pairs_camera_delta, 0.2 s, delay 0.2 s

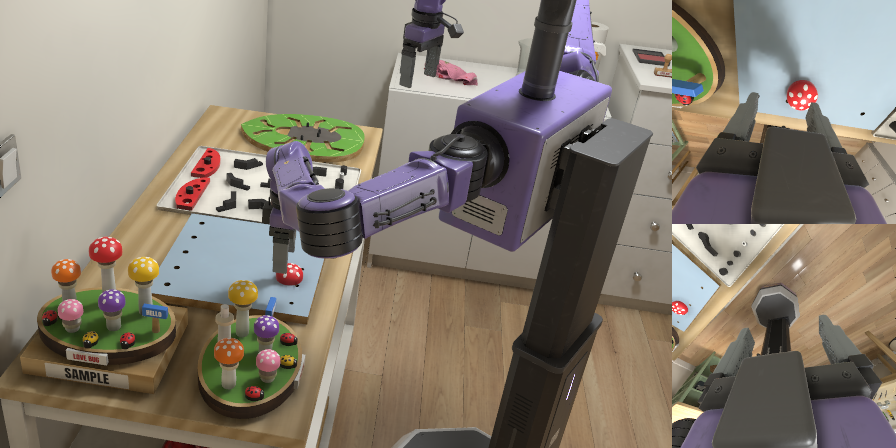R 190 -342 1789, -8 85 52, 61 -37 70, 94. L -106 66 1579, -8 86 51, 14 -50 86, 70. Camera 983, 8 -85 -52

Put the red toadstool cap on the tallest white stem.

R: position x=+0 y=+0 z=+0 | L: position x=+11 y=+5 z=+42 rotation rx=+0.5 ry=+0.0 rz=+0.2
